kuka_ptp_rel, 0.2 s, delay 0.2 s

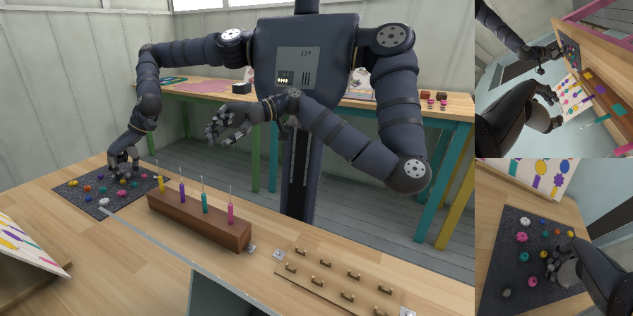R joints 61 83 -87 123 -147 69 -86, 440 -416 15, 0 1 -100, 80 -61 0, 13, tips 15 32 125, 24 59 126, 6 60 126, -10 40 66, -21 39 60. L joints 41 18 -78 135 -12 -68 -26, 408 -97 169, 96 -11 -26, 12 99 0, 28, tips 15 -25 124, 24 -69 126, 6 -68 125, -10 -40 66, -21 -39 60. Torso joints 710. Base. Camera 885 204 407, -79 -41 -46, -45 89 -3

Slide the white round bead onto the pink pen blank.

R: PTP_REL {A1 0.00, A2 0.03, A3 0.01, A4 0.07, A5 -0.02, A6 0.04, A7 0.02}
R: GRIP(0.0)
R: SET_thumb({thumb_x -0.2, thumb_y 1.5, thumb_z -1.4})
R: SET_index({index_x -0.6, index_y 0.5, index_z -0.5})
R: SET_middle({middle_x 0.0, middle_y 1.7, middle_z -0.6})
R: SET_ring({ring_x 0.0, ring_y 0.1, ring_z -0.9})
R: SET_little({little_x -0.3, little_y 0.0, little_z -1.1})
L: PTP_REL {A1 -0.01, A2 0.01, A3 -0.01, A4 0.06, A5 -0.03, A6 -0.03, A7 -0.01}
